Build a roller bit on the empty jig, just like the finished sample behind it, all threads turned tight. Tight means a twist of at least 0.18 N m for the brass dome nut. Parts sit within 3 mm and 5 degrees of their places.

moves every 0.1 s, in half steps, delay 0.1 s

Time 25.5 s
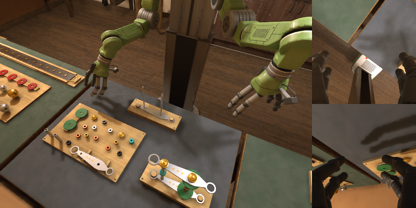C550 R423651403454582466558499418068t518458647i518542647m482542647r482458647e490605491 L584612345500600500402500482127t518574647i518426647m482426647r482574647e578575417

B523502498
B535502497
B543503496
B547503496
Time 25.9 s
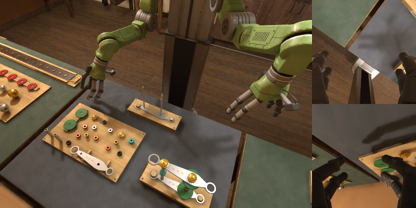C550 R419650395453582466557499418068t518458647i518542647m482542647r482458647e487605483 L579611336500600499401500483127t518574647i518426647m482426647r482574647e575575409

B545503496
B539502496
B528502497
B515501499
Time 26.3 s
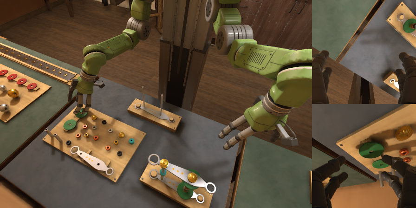C550 R410652376453582468556500417068t518458647i518542647m482542647r482458647e480605466 L569613315500600500401500484127t518574647i518426647m482426647r482574647e567575391

hold
hold
hold
hold
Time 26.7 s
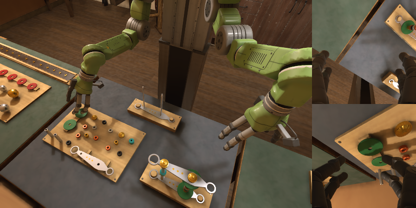C550 R410651377453582467556499417068t518458647i518542647m482542647r482458647e479605463 L570611315500600499401500484127t518574647i518426647m482426647r482574647e565575388

hold
hold
hold
hold
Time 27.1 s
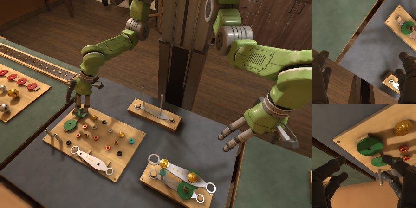C550 R410651375453582467556499417068t518458647i518542647m482542647r482458647e478605462 L569612314500600500401500484127t518574647i518426647m482426647r482574647e565575387

hold
hold
R503506498
R504516492
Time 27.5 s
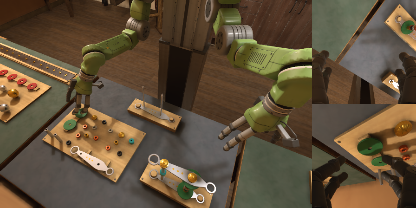C550 R410651376453582467556499417068t518458647i518542647m482542647r482458647e478605463 L569612315500600500401500484127t518574647i518426647m482426647r482574647e565575387

R504526489
R507530490
R505524494
R504516502
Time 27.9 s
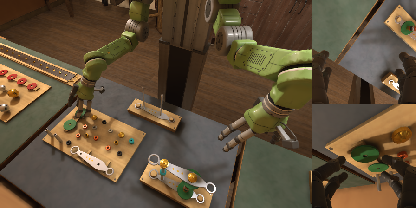C550 R411657373453582468556500417068t518458647i518542647m482542647r482458647e478606461 L569612314500600500401500484127t518574647i518426647m482426647r482574647e565575387

R500506503
hold
hold
Rt500503500i500497500m500497500r500503500
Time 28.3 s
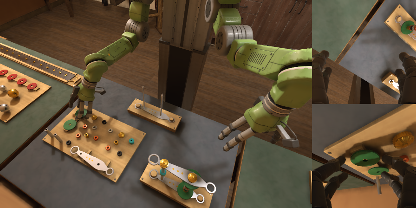C550 R411659373453582467556499417068t518458647i518542647m482542647r482458647e478606461 L569612314500600500401500484127t518574647i518426647m482426647r482574647e565575387

Rt500505500i500495500m500495500r500505500
Rt500505500
Rt500505500i500495500m500495500r500505500
Rt500505500i500495500m500495500r500505500
